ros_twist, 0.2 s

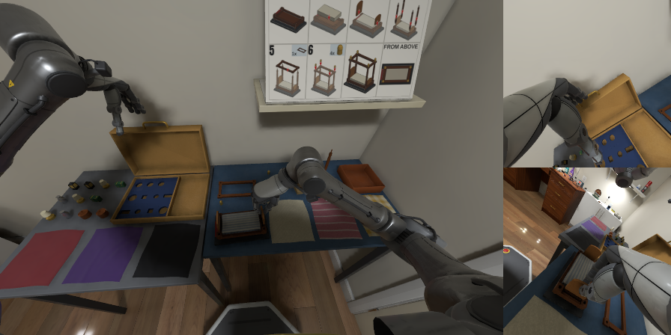R 443 -64 107, 0 5 -100, -6 100 5, 0, tips 17 42 134, 18 59 135, 7 49 68, -11 47 60. L 619 320 372, 0 0 -100, -100 0 0, 104, tips 9 10 133, 25 -112 135, 7 -113 135, -11 -113 131. Base. Head -4 45. Camera 136 -5 631, 70 -5 -71, -7 -100 0

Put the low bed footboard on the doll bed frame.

right_twist: {linear: {x: 0.002, y: 0.000, z: -0.004}, angular: {x: -0.01, y: 0.01, z: 0.02}}
right_gripper: {position: 0.000}
right_thumb: {thumb_x: 0.000, thumb_y: 0.000, thumb_z: 0.000}
right_index: {index_x: 0.000, index_y: 0.000, index_z: 0.000}
right_middle: {middle_x: 0.000, middle_y: 0.000, middle_z: 0.000}
right_ring: {ring_x: 0.000, ring_y: 0.000, ring_z: 0.000}
left_twist: {linear: {x: 0.000, y: 0.000, z: 0.000}, angular: {x: 0.00, y: 0.00, z: 0.00}}
left_gripper: {position: 0.104}
left_thumb: {thumb_x: 0.000, thumb_y: 0.000, thumb_z: 0.000}
left_index: {index_x: 0.000, index_y: 0.000, index_z: 0.000}
left_middle: {middle_x: 0.000, middle_y: 0.000, middle_z: 0.000}
left_ring: {ring_x: 0.000, ring_y: 0.000, ring_z: 0.000}
cmd_vel: {linear: {x: 0.000, y: 0.000}, angular: {z: 0.00}}
head: {pan: 0.00, tilt: 0.00}
